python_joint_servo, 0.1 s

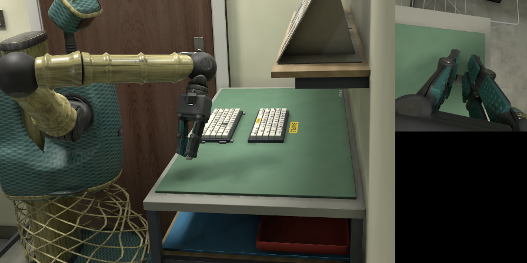R joints 170 58 16 110 -84 -105 131, 566 -604 83, -16 -52 -84, -96 29 0, 15. Torso joints 360. Base. Camera 804 -1936 600, -14 93 -33, 99 13 -7
arm.servo_j([2.959, 1.016, 0.278, 1.915, -1.465, -1.833, 2.280])
arm.gripper.move(0.015)
torso.move(0.360)
base.move(0.000, 0.000, 0.000)

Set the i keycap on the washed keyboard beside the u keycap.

arm.servo_j([2.954, 1.008, 0.375, 2.006, -1.496, -1.779, 2.130])
arm.gripper.move(0.010)
